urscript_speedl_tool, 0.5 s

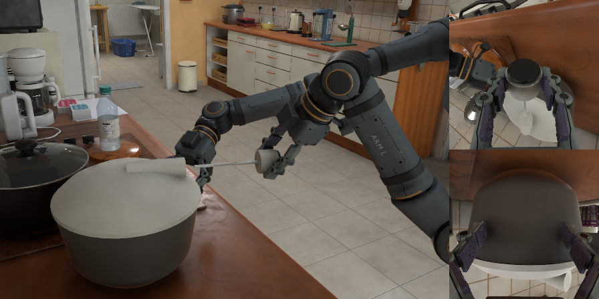R -112 417 794, -44 49 -75, 86 0 -51, 98. L 92 320 746, -44 81 39, 19 50 -84, 43. Camera 1371, 1 37 93, 100 -2 0

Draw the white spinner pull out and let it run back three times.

speedl(in_tool([0.001, 0.000, 0.000, 0.00, 0.00, 0.00]), a=5) # right
rq_move(22) # right
speedl(in_tool([-0.181, 0.003, 0.063, 0.00, 0.00, 0.00]), a=5) # left
rq_move(173) # left
